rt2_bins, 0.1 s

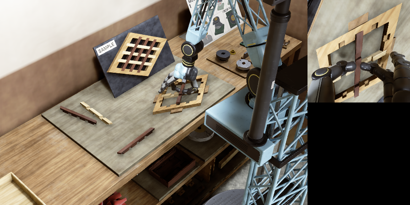R 532 27 57, 12 10 -99, 79 59 16, 8, tips 0 -18 158, 30 97 176, 0 13 160, -30 95 176. Camera -730 1254 1450, 59 -49 -64, -64 -77 0

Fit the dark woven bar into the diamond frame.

0 128 128 127 128 128 128 255 128 128 128 128 128 128 128 128 128 128 128 128
